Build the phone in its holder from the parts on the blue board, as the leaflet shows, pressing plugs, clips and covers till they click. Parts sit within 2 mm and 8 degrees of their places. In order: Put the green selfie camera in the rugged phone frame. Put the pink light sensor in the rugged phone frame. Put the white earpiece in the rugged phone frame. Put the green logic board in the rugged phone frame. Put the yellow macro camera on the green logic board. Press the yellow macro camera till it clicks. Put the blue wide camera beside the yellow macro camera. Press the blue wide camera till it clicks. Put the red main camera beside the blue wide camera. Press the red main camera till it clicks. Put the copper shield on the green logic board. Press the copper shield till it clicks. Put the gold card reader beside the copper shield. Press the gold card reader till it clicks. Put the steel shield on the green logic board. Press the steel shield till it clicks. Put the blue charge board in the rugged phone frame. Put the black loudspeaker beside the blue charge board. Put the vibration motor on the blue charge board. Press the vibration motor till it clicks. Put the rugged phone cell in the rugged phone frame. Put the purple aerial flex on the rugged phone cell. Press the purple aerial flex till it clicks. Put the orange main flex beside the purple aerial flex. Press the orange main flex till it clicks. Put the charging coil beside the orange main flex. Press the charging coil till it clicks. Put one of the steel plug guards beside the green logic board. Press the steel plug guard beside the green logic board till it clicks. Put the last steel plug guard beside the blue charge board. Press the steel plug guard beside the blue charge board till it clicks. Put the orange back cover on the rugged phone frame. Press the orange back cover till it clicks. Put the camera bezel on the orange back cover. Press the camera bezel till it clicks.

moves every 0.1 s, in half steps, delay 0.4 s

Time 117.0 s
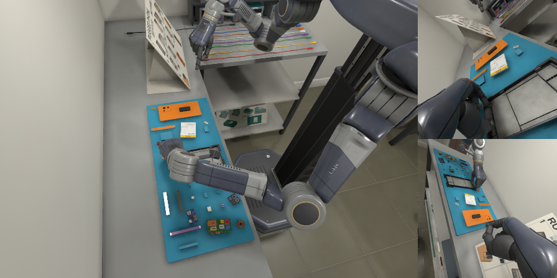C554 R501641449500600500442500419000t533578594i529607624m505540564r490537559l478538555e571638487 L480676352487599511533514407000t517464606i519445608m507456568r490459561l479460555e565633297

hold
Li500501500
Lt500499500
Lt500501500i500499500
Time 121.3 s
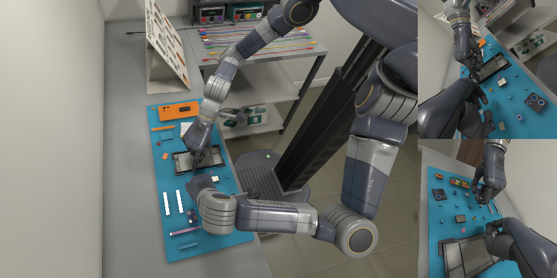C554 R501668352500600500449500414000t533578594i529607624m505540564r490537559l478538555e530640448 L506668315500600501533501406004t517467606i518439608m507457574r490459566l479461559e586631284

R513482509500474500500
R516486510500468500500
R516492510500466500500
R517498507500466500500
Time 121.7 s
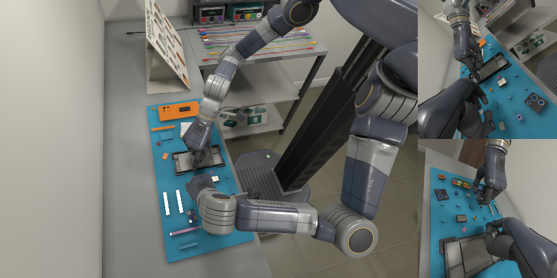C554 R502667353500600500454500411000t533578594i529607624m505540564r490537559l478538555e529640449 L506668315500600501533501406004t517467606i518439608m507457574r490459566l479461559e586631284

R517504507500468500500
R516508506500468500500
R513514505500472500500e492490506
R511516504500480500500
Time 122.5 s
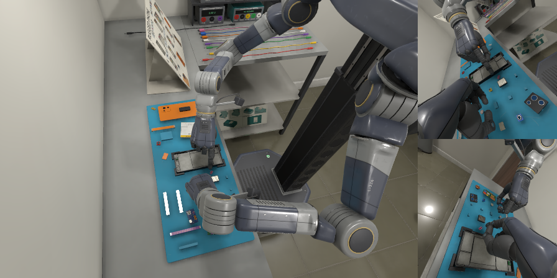C554 R507667355500600500497500400000t533578594i529607624m505540564r490537559l478538555e527636453 L506668315500600501533501406004t517467606i518439608m507457574r490459566l479461559e586631284

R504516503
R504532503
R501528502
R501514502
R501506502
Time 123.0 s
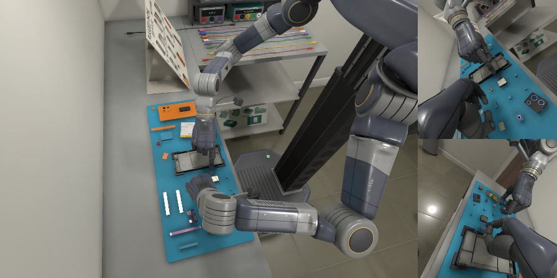C554 R508668355500600500499500400000t533578594i529607624m505540564r490537559l478538555e527637453 L506668315500600501533501406004t517467606i518439608m507457574r490459566l479461559e586630284

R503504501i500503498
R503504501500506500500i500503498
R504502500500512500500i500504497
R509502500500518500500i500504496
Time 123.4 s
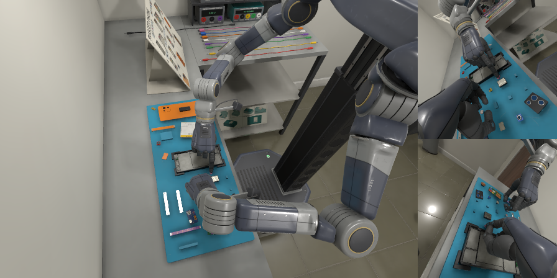C554 R508674355500600500499500400000t533578594i529607624m505540564r490537559l478538555e529638453 L506668315500600501533501406004t517467606i518439608m507457574r490459566l479461559e586630284

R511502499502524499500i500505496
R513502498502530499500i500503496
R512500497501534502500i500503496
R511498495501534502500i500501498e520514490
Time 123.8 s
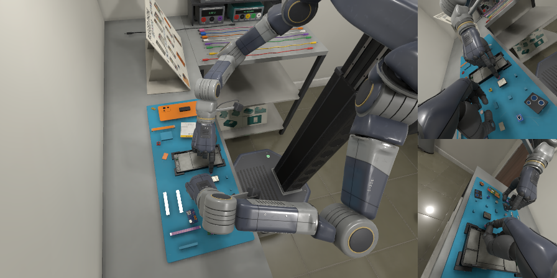C554 R508674355500600499493499400000t533578594i529607624m505540564r490537559l478538555e531640453 L506668315500600501533500406004t517467606i518439608m507457574r490459566l479461559e586630284

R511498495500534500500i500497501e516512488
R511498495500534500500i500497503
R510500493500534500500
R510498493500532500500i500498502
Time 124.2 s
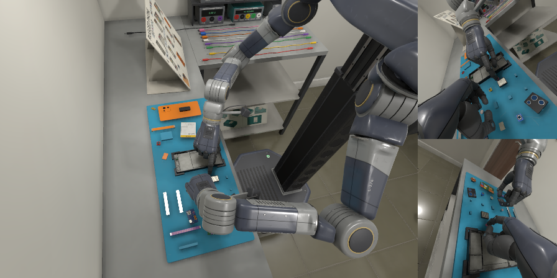C554 R510674354500600500474500403000t533578594i529611619m505540564r490537559l478538555e536643452 L506668315500600501533501406004t517467606i518439608m507457574r490459566l479461559e586630284

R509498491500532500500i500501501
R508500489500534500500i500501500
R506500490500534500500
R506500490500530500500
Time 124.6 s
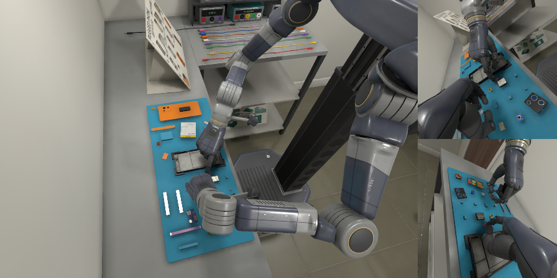C554 R512674352500600500447500415000t533578594i529609621m505540564r490537559l478538555e541647448 L506668315500600501533501406004t517467606i518439608m507457574r490459566l479461559e586630284

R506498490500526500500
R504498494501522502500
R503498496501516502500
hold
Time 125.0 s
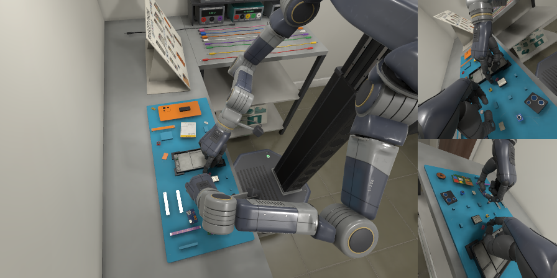C554 R514674350501600499430500428000t533578594i529610621m505540564r490537559l478538555e542648444 L506668315500600501533501406004t517467606i518439608m507457574r490459566l479461559e586630284

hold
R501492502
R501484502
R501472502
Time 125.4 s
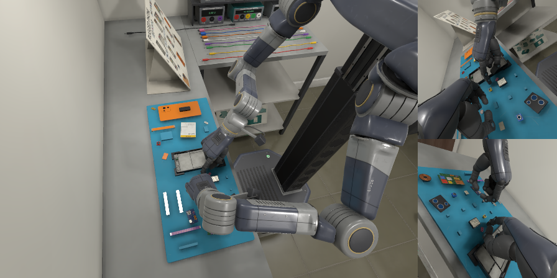C554 R515674348500600500419500442000t533578594i529610621m505540564r490537559l478538555e541647439 L506668315500600501533501406004t517467606i518439608m507457574r490459566l479461559e586630284

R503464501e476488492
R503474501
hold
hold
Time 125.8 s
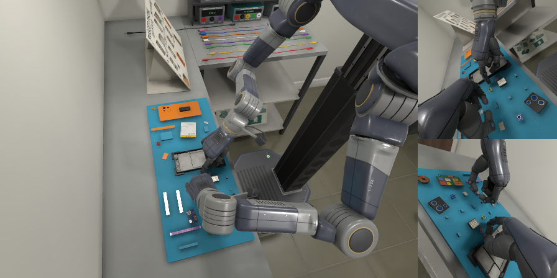C554 R514672348500600500419500442000t533578594i529610621m505540564r490537559l478538555e540647438 L506668315500600501533501406004t517467606i518439608m507457574r490459566l479461559e586630284

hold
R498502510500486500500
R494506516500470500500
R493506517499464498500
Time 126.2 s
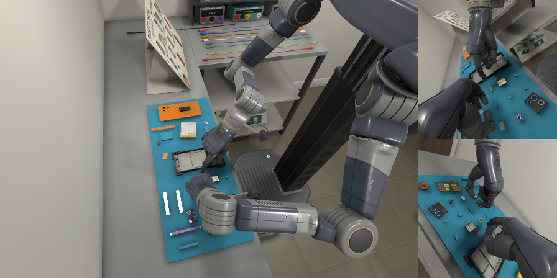C554 R515668348500600500419500441000t533578594i529610621m505540564r490537559l478538555e537645437 L506668315500600501533501406004t517467606i518439608m507457574r490459566l479461559e586631284

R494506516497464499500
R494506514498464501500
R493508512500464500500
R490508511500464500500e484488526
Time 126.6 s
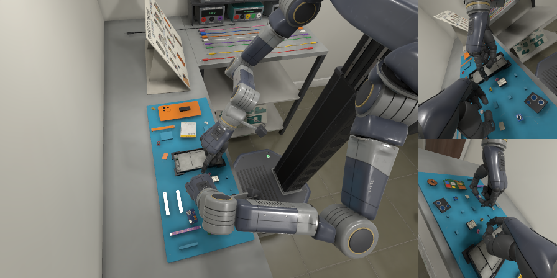C554 R513669350501600500430500428000t533578594i529610621m505540564r490537559l478538555e539646442 L506668315500600501533501406004t517467606i518439608m507457574r490459566l479461559e586631284

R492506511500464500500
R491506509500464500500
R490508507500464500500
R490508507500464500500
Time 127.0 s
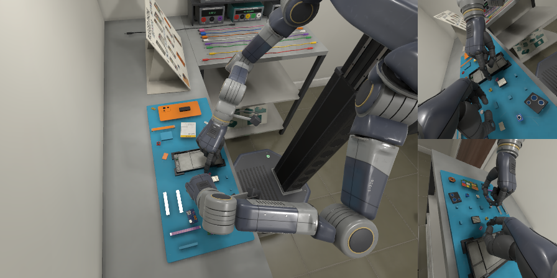C554 R512670352501600500450500414000t533578594i529610621m505540564r490537559l478538555e539646447 L506668315500600501533501406004t517467606i518439608m507457574r490459566l479461559e586631284

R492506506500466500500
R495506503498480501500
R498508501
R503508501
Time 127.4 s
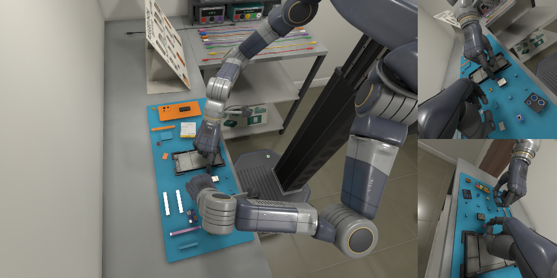C554 R509672354500600500475500403000t533578594i529610621m505540564r490537559l478538555e535643451 L506668315500600501533501406004t517467606i518439608m507457574r490459566l479461559e586631284

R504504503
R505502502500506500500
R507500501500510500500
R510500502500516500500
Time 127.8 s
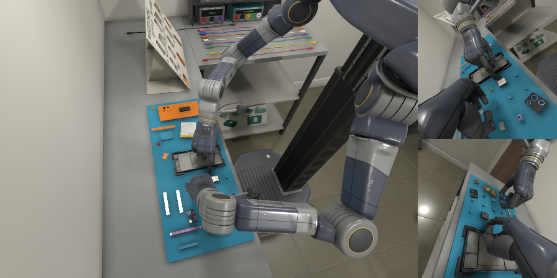C554 R508674354500600499487499401000t533578594i529610621m505540564r490537559l478538555e532641452 L506668315500600501533501406004t517467606i518439608m507457574r490459566l479461559e586631284

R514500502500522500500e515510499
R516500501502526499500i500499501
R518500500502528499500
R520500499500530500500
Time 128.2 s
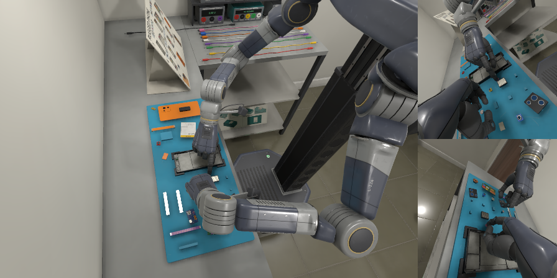C554 R509674354500600499480499402000t533578594i529610621m505540564r490537559l478538555e535643452 L506668315500600501533501406004t517467606i518439608m507457574r490459566l479461559e586631284

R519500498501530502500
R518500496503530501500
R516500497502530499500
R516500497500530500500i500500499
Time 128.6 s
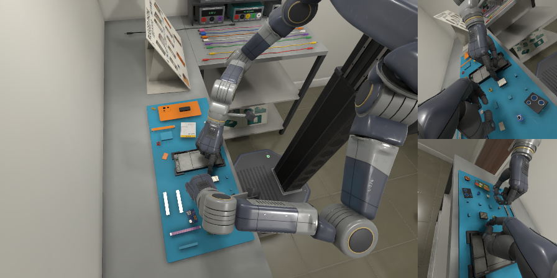C554 R512674354501600499462500407000t533578594i529611621m505540564r490537559l478538555e538645451 L506668315500600501533501406004t517467606i518439608m507457574r490459566l479461559e586631284

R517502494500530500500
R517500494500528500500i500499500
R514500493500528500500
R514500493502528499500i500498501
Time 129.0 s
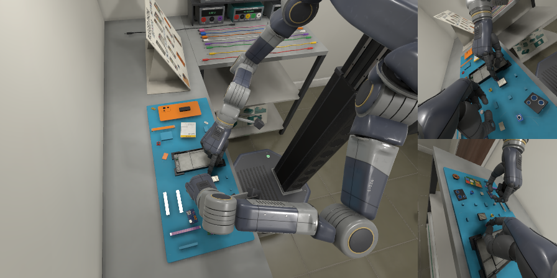C554 R516674353501600499442500418000t533578594i529610622m505540564r490537559l478538555e544648448 L506668315500600501533501406004t517467606i518439608m507457574r490459566l479461559e586631284

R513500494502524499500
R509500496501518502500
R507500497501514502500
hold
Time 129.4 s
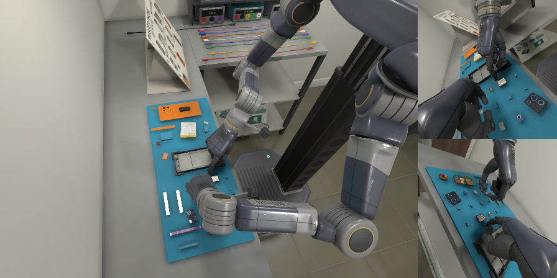C554 R519674351501600499426500433000t533578594i529610621m505540564r490537559l478538555e547650444 L506668315500600501533501406004t517467606i518439608m507457574r490459566l479461559e586631284

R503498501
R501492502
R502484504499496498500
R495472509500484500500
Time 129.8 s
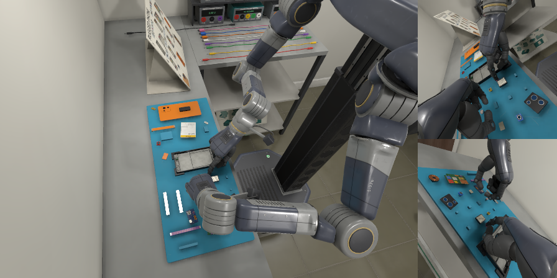C554 R521674350500600500418499443000t533578594i529610621m505540564r490537559l478538555e546650440 L506668315500600501533501406004t517467606i518439608m507457574r490459566l479461559e586631284

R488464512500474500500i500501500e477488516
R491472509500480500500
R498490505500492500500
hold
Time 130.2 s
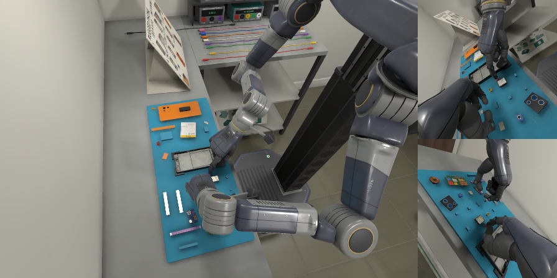C554 R520671350500600500421500439000t533578594i529609622m505540564r490537559l478538555e545649440 L506668315500600501533501406004t517467606i518439608m507457574r490459566l479461559e586631284

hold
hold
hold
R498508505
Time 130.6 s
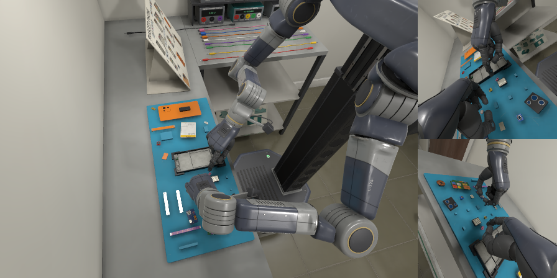C554 R519668351500600500426500432000t533578594i529610621m505540564r490537559l478538555e542648442 L506668315500600501533501406004t517467606i518439608m507457574r490459566l479461559e586631284

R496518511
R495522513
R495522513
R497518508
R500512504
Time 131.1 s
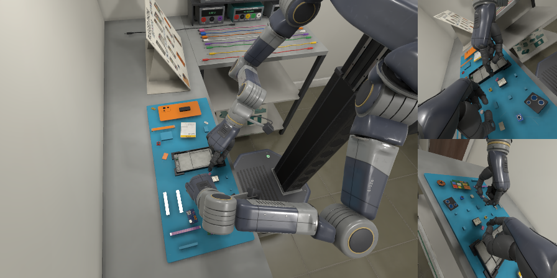C554 R519669352500600500426500432000t533578594i529610621m505540564r490537559l478538555e544649443 L506668315500600501533501406004t517467606i518439608m507457574r490459566l479461559e586631284

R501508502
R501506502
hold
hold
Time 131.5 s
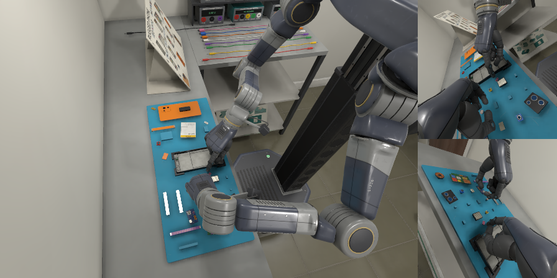C554 R518673354500600500426500432000t533578594i529610621m505540564r490537559l478538555e547650445 L506668315500600501533501406004t517467606i518439608m507457574r490459566l479461559e586631284

R507498501
R509498500
R512498501
R512498501
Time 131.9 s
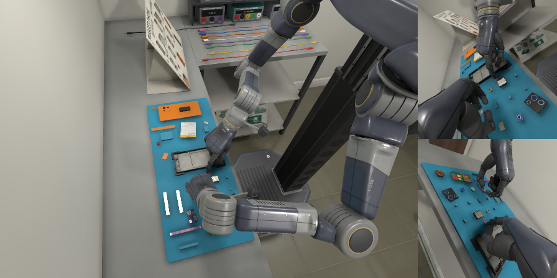C554 R518675354500600500426500432000t533578594i529610621m505540564r490537559l478538555e549650445 L506668315500600501533501406004t517467606i518439608m507457574r490459566l479461559e586631284

R510500502
R507500501
R505498502
hold
